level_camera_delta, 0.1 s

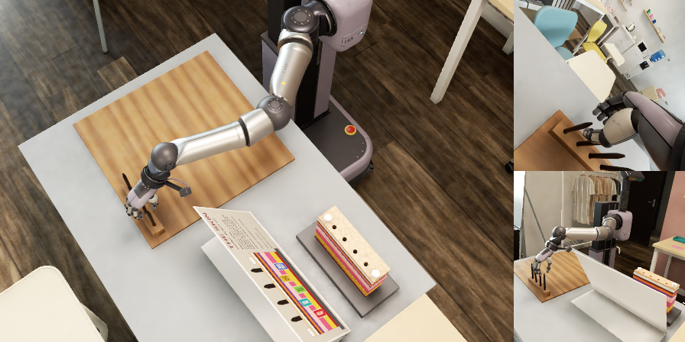R -319 1436 602, 0 100 0, -82 0 -57, 25, tips 13 21 105, 18 58 105, 4 58 105, -10 58 102. Base. Camera 1576, -2 90 45, 100 2 0

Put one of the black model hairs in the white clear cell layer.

R501521500500500500501t500500500i500500500m500500500r500500500 B500500500
